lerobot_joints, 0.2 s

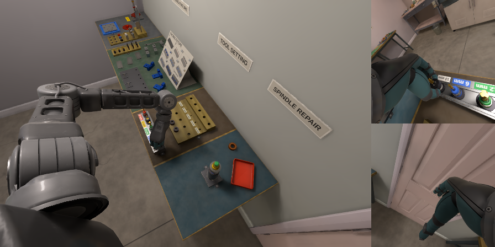R joints -1 70 49 135 85 -107 31, 345 -400 485, 0 0 -100, 100 0 0, 96, tips 15 -12 123, 21 106 124, 4 106 125, -13 107 122. L joints -32 68 8 104 94 -94 -129, 248 456 66, 0 0 -100, 72 70 0, 22, tips 16 -27 124, 24 -66 126, 6 -62 125, -10 -43 56. Torso joints 688. Base. Head 63 56. Camera 192 63 782, 25 50 -83, 89 -45 0
{"right_j1.pos": -1.0, "right_j2.pos": 70.3, "right_j3.pos": 49.0, "right_j4.pos": 135.2, "right_j5.pos": 85.5, "right_j6.pos": -107.3, "right_j7.pos": 30.9, "right_grip.pos": 100, "right_thumb_x.pos": 15.0, "right_thumb_y.pos": -12.0, "right_thumb_z.pos": 123.1, "right_index_x.pos": 21.1, "right_index_y.pos": 105.6, "right_index_z.pos": 124.2, "right_middle_x.pos": 3.9, "right_middle_y.pos": 106.3, "right_middle_z.pos": 125.3, "right_ring_x.pos": -12.5, "right_ring_y.pos": 106.7, "right_ring_z.pos": 121.6, "left_j1.pos": -31.7, "left_j2.pos": 67.7, "left_j3.pos": 8.4, "left_j4.pos": 104.1, "left_j5.pos": 93.6, "left_j6.pos": -94.4, "left_j7.pos": -129.1, "left_grip.pos": 23, "left_thumb_x.pos": 15.5, "left_thumb_y.pos": -26.8, "left_thumb_z.pos": 124.2, "left_index_x.pos": 23.7, "left_index_y.pos": -65.7, "left_index_z.pos": 125.6, "left_middle_x.pos": 5.6, "left_middle_y.pos": -62.3, "left_middle_z.pos": 124.7, "left_ring_x.pos": -10.4, "left_ring_y.pos": -42.9, "left_ring_z.pos": 56.2, "t1.pos": 688.0, "forward.pos": 0.0, "left.pos": 0.0, "turn_left.pos": 0.0, "pan.pos": 63.3, "tilt.pos": 55.9}

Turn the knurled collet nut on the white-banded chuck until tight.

{"right_j1.pos": -1.0, "right_j2.pos": 70.3, "right_j3.pos": 49.0, "right_j4.pos": 135.2, "right_j5.pos": 85.5, "right_j6.pos": -107.4, "right_j7.pos": 30.8, "right_grip.pos": 100, "right_thumb_x.pos": 14.9, "right_thumb_y.pos": -12.0, "right_thumb_z.pos": 123.1, "right_index_x.pos": 21.1, "right_index_y.pos": 105.6, "right_index_z.pos": 124.3, "right_middle_x.pos": 3.9, "right_middle_y.pos": 106.3, "right_middle_z.pos": 125.3, "right_ring_x.pos": -12.6, "right_ring_y.pos": 106.7, "right_ring_z.pos": 121.6, "left_j1.pos": -38.8, "left_j2.pos": 61.5, "left_j3.pos": 18.9, "left_j4.pos": 104.2, "left_j5.pos": 95.6, "left_j6.pos": -90.3, "left_j7.pos": -117.4, "left_grip.pos": 29, "left_thumb_x.pos": 15.6, "left_thumb_y.pos": -23.8, "left_thumb_z.pos": 124.2, "left_index_x.pos": 23.7, "left_index_y.pos": -68.7, "left_index_z.pos": 125.5, "left_middle_x.pos": 5.6, "left_middle_y.pos": -65.5, "left_middle_z.pos": 124.6, "left_ring_x.pos": -10.3, "left_ring_y.pos": -43.0, "left_ring_z.pos": 56.1, "t1.pos": 688.0, "forward.pos": 0.1, "left.pos": 0.1, "turn_left.pos": 0.0, "pan.pos": 63.2, "tilt.pos": 55.9}
